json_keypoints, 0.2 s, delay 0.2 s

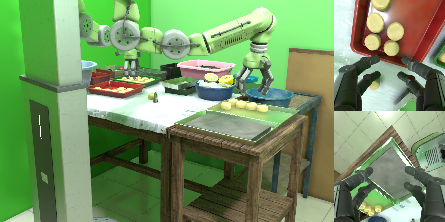R 441 -450 195, 6 12 -99, -88 47 0, 61, tips 18 -39 146, 18 38 146, -18 38 146, -18 -38 146. L 560 403 106, 2 -1 -100, 82 57 1, 41, tips 18 31 146, 18 -26 146, -18 -26 146, -18 26 146. Base. Camera -756 -1250 530, 66 69 -28, 72 -69 1
{"right": {"points": [432.9, -464.1, 314.1, 476.6, -468.7, 195.2, 404.6, -430.7, 195.2], "thumb": [18.4, -38.9, 146.5], "index": [18.4, 38.5, 146.3], "middle": [-18.4, 38.5, 146.3], "ring": [-18.4, -38.4, 146.3]}, "left": {"points": [557.6, 404.9, 226.3, 585.3, 421.0, 106.7, 535.3, 385.9, 105.9], "thumb": [18.4, 31.3, 146.1], "index": [18.4, -25.8, 145.9], "middle": [-18.4, -25.8, 145.9], "ring": [-18.4, 25.8, 146.0]}, "base": [0.0, 0.0, 0.000]}

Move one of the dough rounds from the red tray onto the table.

{"right": {"points": [432.9, -464.0, 314.2, 477.0, -468.7, 195.3, 404.2, -430.3, 195.3], "thumb": [18.4, -39.3, 146.5], "index": [18.4, 39.1, 146.3], "middle": [-18.4, 39.1, 146.3], "ring": [-18.4, -39.1, 146.4]}, "left": {"points": [555.1, 427.3, 193.0, 584.2, 435.9, 73.0, 526.4, 417.0, 73.0], "thumb": [18.4, 29.3, 146.6], "index": [18.4, -28.3, 146.4], "middle": [-18.4, -28.3, 146.4], "ring": [-18.4, 28.4, 146.2]}}
